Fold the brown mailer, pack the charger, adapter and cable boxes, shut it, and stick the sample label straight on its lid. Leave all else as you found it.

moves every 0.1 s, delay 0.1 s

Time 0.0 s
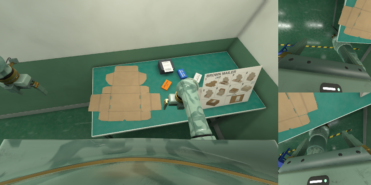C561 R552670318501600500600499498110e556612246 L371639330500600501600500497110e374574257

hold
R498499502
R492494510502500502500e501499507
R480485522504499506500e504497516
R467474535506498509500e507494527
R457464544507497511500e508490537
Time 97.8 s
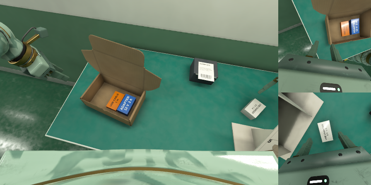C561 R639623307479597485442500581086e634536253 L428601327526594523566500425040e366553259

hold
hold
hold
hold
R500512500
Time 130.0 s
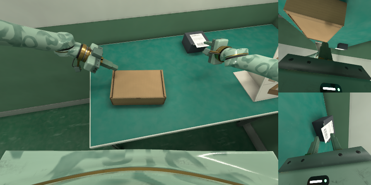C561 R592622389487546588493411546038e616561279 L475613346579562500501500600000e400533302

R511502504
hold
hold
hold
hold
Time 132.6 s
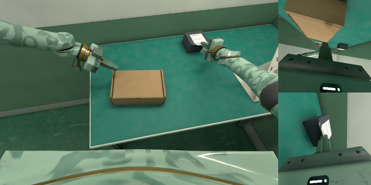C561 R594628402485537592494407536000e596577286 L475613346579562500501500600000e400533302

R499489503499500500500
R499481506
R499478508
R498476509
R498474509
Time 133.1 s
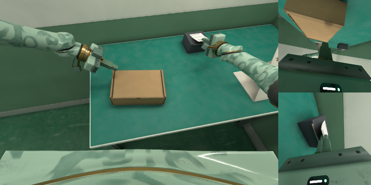C561 R594622404485537592494407537000e599572288 L475613346579562500501500600000e400533302

R499472508
R497474504
R482483489
R466494472
R458500463500501500500e522491486
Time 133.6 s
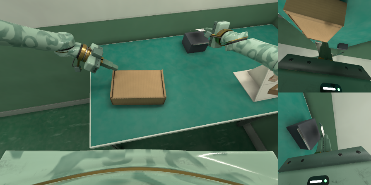C561 R590609406485537592494407537000e605561289 L475613346579562500501500600000e400533302

R456500461500502500500e515494490
R455500462500503500500e509500492
R455500463500503500500
R455499463500502500500
R455499463500502500500
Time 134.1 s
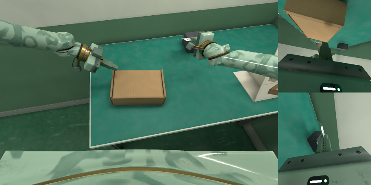C561 R567609387489537592496407537000e613559283 L475613346579562500501500600000e400533302

R455499463500503500500
R455499463500503500500
R455499463500503500500e483519505
R455499463e478521506
R454499464501502500500e474525505
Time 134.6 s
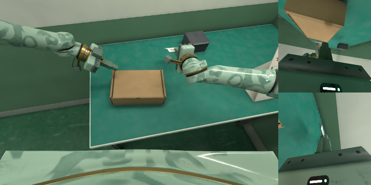C561 R543609367493538592497407538000e608567284 L475613346579562500501500600000e400532302

R455499464501503500500e469529503
R455499463500503500500e465531501
R456499463500503500500e461533498
R456499463501503500500e457533495
R456499463501503500500e454532491
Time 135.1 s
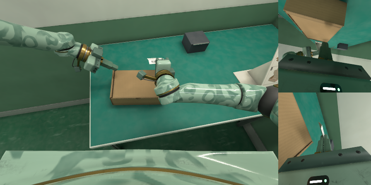C561 R519608348498538592499408538000e592582285 L475613346579562500501500600000e400533302

R456498462e453530488
R459499465e457525486
R474499478e473514490
hold
R500500499
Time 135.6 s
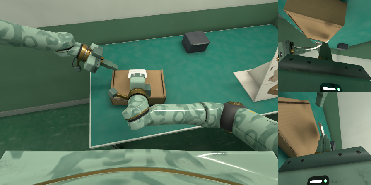C561 R499608332501538593500407538000e571595280 L475613346579562500501500600000e400533302

hold
hold
hold
hold
R501500500
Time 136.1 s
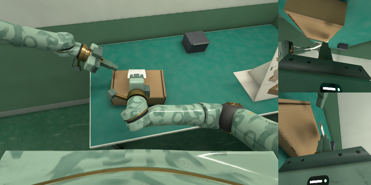C561 R499608331500538593500407538000e570596280 L475613346579562500501500600000e400533302

hold
hold
hold
R502509497 L517501499e514497508
R503517495500501500500 L535503499e527496514
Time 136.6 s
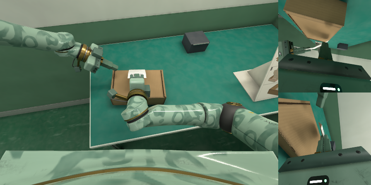C561 R499609331500537593500407537000e571595280 L476613346579562500500500600000e400533302

R504518495 L543504499e532498515
R502515495 L541505500
R500514494 L537512500
R500514493 L532517499
R500515493 L519512499
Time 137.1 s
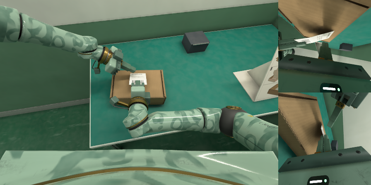C561 R500618329501537593501407537000e571597277 L497618346579562499501500600000e415534309

R500515494 L507504499500499500500
R500513496
R500512496 L499501499
R501508498 L499509500
L500516500
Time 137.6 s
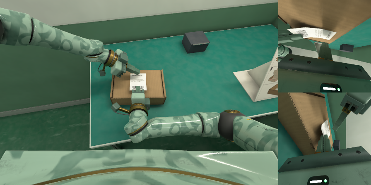C561 R500625326501537593501407537000e571599275 L500621346579562500500500600000e419537310

L500517500
R500499500500500500513 L500513499
L500507499
hold
hold
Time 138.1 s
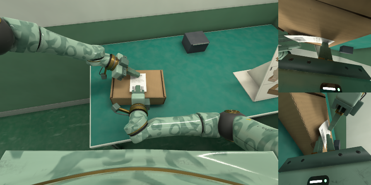C560 R500625327501537593501407537013e571599275 L500626346579561500500500600000e420543310

hold
R500500500
L500505499
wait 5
R500500501
hold
hold
R500498494 L499504499
R500495487500499500500e502502498
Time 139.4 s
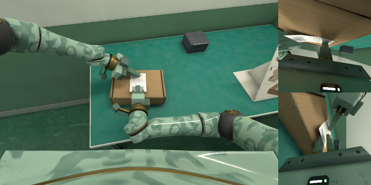C560 R500625327501537593501407537013e571599275 L500626346579561500500500600000e420543310

R500493482500491500500
R504492480500482500507 L500503499500500501517
R523486480500479500500 L500503496
R543481484500481500514e569458512 L500504492
R551481489500482500500e574445508 L500504488
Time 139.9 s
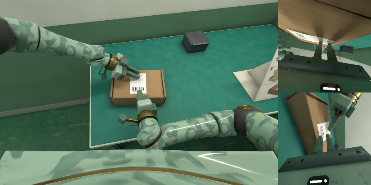C561 R503621317482537591493407536013e584593277 L500626346579561500500499600017e420542310

R552484494499482500518e572436499 L500504486499500501525
R553486498499482500500e568430486 L499504485
R554486499500483500507e566433464 L499504485499500501526e498497500
R555485498500483501500e561441440 L500504486e499496500
R551486497500483501500e548452430 L500504487499500501522e500498501
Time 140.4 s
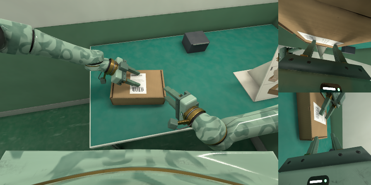C561 R530612313454537581482407532040e621561271 L500626339579561501500499600068e416541309

R533492497500488500500 L499504491
R513497500
hold
hold
R500500500
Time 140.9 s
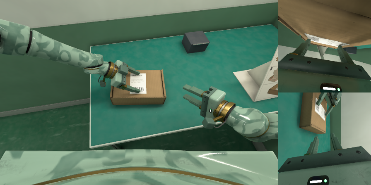C561 R544608312441537572477407529040e634548252 L500626336579561501500498600090e415541309

hold
hold
hold
L490488498498500497500
L479472497498500494500
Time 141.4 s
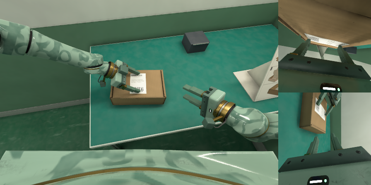C561 R544608312441537572477407529040e634548252 L500626336580561501500498600090e415541309

L466469496499500492500
L456478494499500492500
L450483494499501491500
L448484494500501491500
L447484493500500491500e463500472
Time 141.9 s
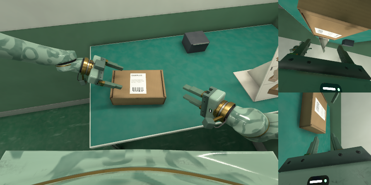C561 R544608312441537572477407529040e634548252 L479614334588548500500500600090e397535300

L447484493500500491500e466501471
L447484493500501492500e471501472
L451485494500501492500
L469491496
L488497498
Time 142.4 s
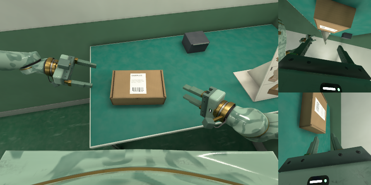C561 R544608312441537572477407529040e634548252 L452606331594535500500499600090e380535286

hold
hold
L500500499500500499500
L500500499
hold
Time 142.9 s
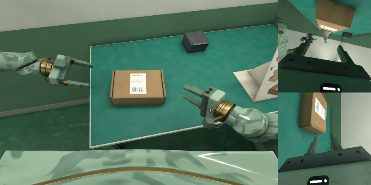C561 R544608312441537572477407529040e634548252 L451606331594534500500500600090e379535285

hold
hold
hold
hold
hold
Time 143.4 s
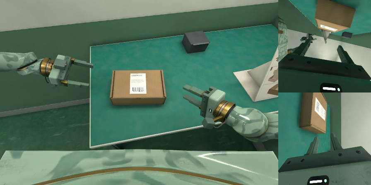C561 R544608312441537572477407529040e634548252 L451606331594534500500500600090e379536285

hold
hold
hold
hold
hold
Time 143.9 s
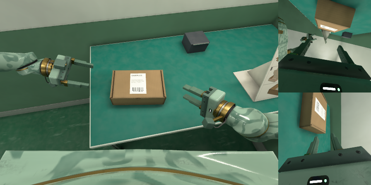C561 R544608312441537572477407529040e634548252 L451606331594534500500500600090e379536285

done
